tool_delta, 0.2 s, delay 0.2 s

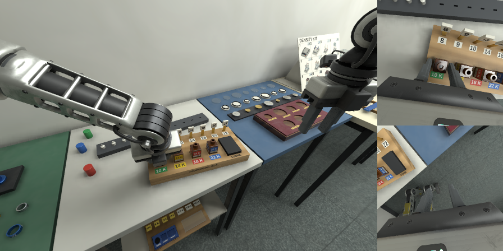R 308 239 287, 0 100 0, 100 0 4, 40. L -89 359 293, -12 91 39, 96 0 29, 40. Base. Camera 1240, 0 63 78, 100 0 0

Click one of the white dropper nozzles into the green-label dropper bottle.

R500500500 L513500470 B500500500
